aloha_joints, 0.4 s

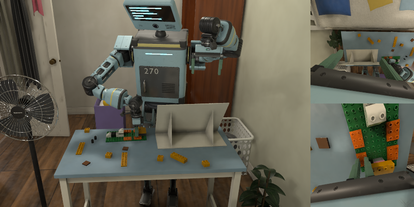R joints 70 32 -96 111 56 -79 -21, 327 -107 40, 0 0 -100, -97 -25 0, 13. L joints 122 35 -81 68 98 -115 36, 530 281 513, 0 0 -100, 0 -100 0, 110. Torso joints 500. Base. Camera 1725 229 828, -92 -14 -38, -15 99 0
[2.128, 0.616, -1.412, 1.189, 1.719, -2.008, 0.628, 1.00, 1.220, 0.557, -1.684, 1.940, 0.969, -1.379, -0.359, 0.12, 0.500, 0.000, 0.000, 0.000]

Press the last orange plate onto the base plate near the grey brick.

[2.128, 0.617, -1.412, 1.189, 1.719, -2.008, 0.628, 1.00, 1.210, 0.553, -1.689, 1.927, 0.959, -1.368, -0.363, 0.12, 0.500, 0.000, 0.000, 0.000]
